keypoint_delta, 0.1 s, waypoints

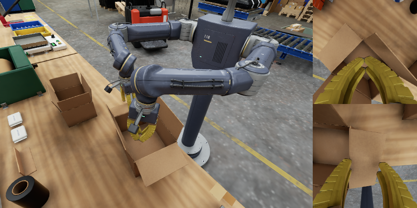R -115 549 583, 1 100 -3, -48 3 88, 71. L -39 480 336, -13 99 -9, -98 -11 18, 0. Camera 696, 3 68 73, 100 -4 0

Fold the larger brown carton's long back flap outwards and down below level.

R501510498495502510499497502 L467496526487497498495499495
